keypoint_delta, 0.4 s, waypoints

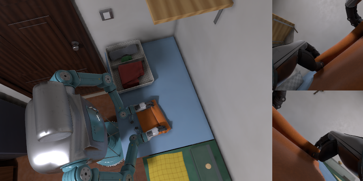R 107 1206 179, 77 59 26, 55 -81 19, 16, tips 15 30 124, 22 61 125, 4 62 125. L 28 1203 352, 77 59 27, -55 81 -19, 16, tips 15 -30 124, 21 -61 125, 4 -61 125. Base. Camera 2044, -7 93 37, 100 7 0

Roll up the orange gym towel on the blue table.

R486496496496506498506492501t500497500i499506500m500506500 L487496495494508499505493502t499503500i500495500m500495500 B500500500
